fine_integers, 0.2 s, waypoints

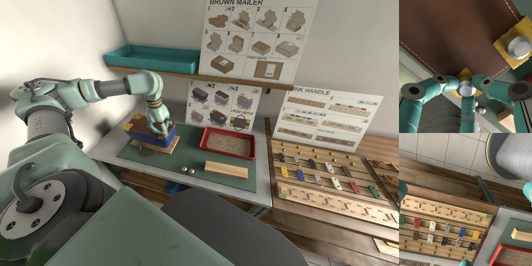R 330 -349 1117, 0 0 -100, 0 100 0, 142, tips 0 -82 147, 71 41 146, -71 41 146. L 384 413 956, 0 0 -100, 100 2 0, 20, tips 0 18 146, 14 -10 146, -18 -6 146. Base. Camera 94 41 1406, 59 35 -72, 50 -86 0
32951,-34944,111720,11,31402,52,14210,0,-8242,14686,7107,4106,14633,-7107,4138,14625,38405,41271,95610,21932,22478,-47,1977,0,1788,14630,1366,-1032,14617,-1768,-598,14624,0,0,0

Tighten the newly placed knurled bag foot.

32959,-34968,111713,11,31400,59,14210,0,-8232,14691,7077,4107,14617,-7095,4143,14632,38422,41281,95559,19946,24224,-86,457,0,714,14140,566,177,14019,-168,-298,13924,-2,-7,1
